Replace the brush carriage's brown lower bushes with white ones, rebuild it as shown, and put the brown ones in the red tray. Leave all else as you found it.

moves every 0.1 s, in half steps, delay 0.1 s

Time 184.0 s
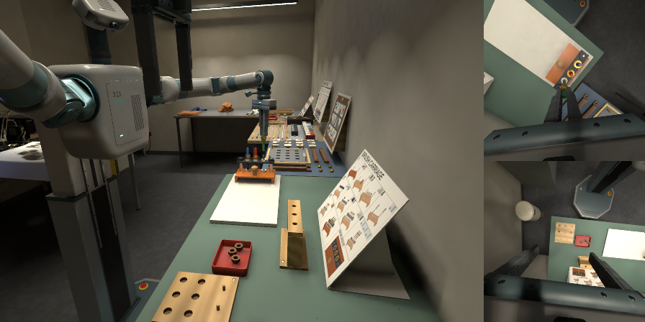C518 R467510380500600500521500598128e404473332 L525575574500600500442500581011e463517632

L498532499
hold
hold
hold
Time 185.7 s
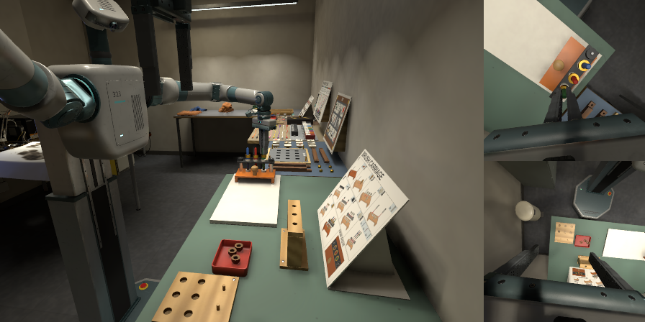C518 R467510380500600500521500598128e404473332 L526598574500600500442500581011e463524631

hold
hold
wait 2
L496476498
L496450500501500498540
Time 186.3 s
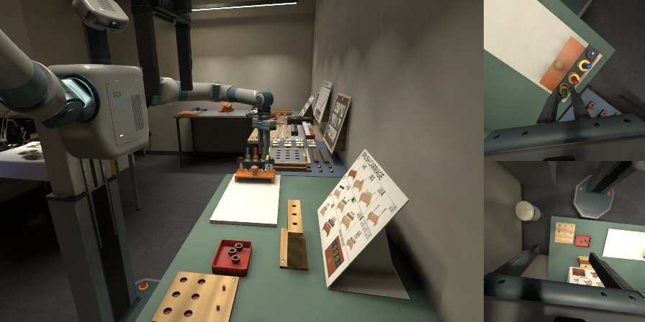C518 R467510380500600500521500598128e404473332 L526599574500600500442500581029e463524631

L491416501501500498540e498468504
L483392504500500500540
L467378506500500500523
L451376510
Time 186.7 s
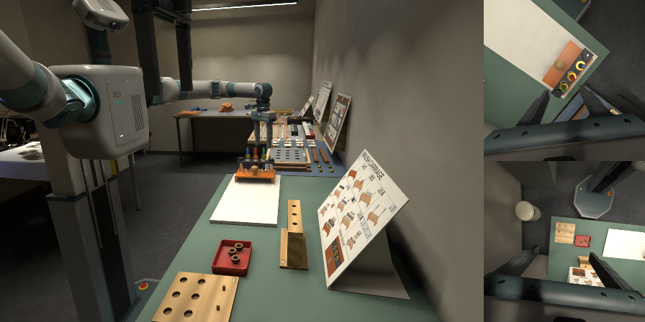C518 R467510380500600500521500598128e404473332 L525589574501600500442500581077e462520632

L443388512
L445402512
L455426510
L467446508
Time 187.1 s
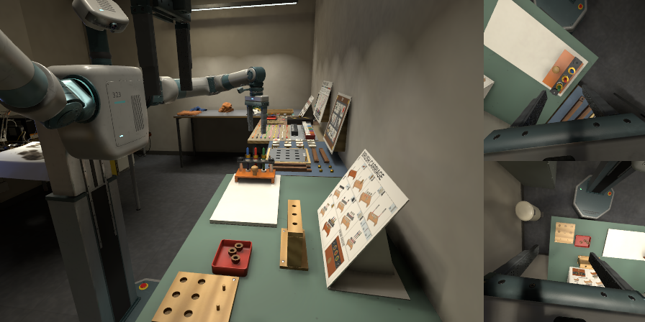C518 R467510380500600500521500598128e404473332 L517569576501600500442500581090e457515635

L479466504
L488482502
hold
hold
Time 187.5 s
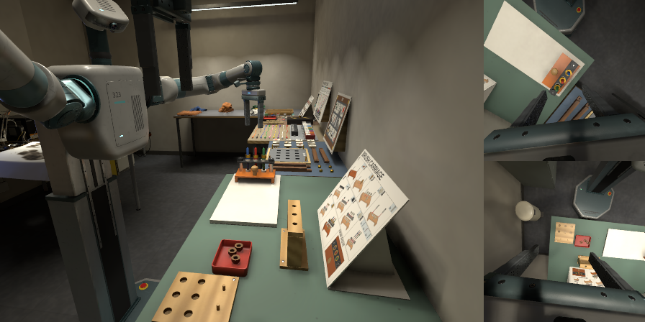C518 R467510380500600500521500598128e404473332 L513564577500600500442500581090e455514637

hold
hold
hold
hold
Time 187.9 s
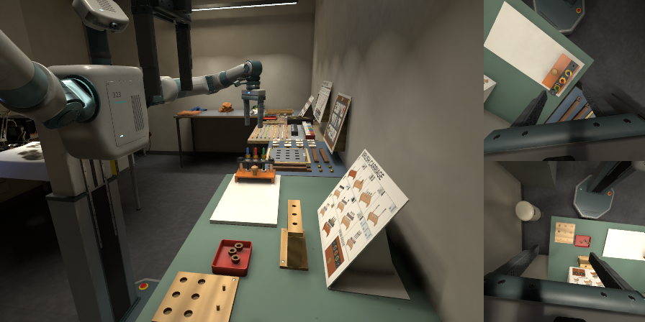C518 R467510380500600500521500598128e404473332 L513564577500600500442500581090e455514637

hold
hold
hold
hold
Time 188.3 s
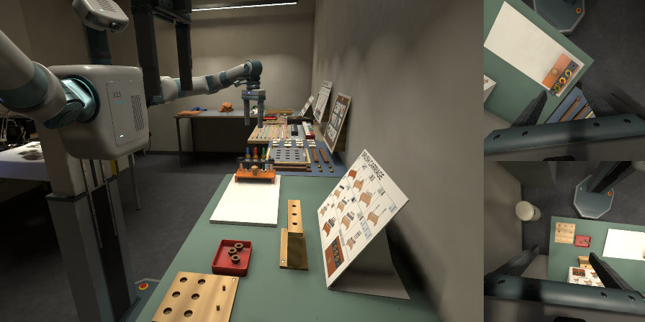C518 R467510380500600500521500598128e404473332 L513564577500600500442500581090e455514637

done
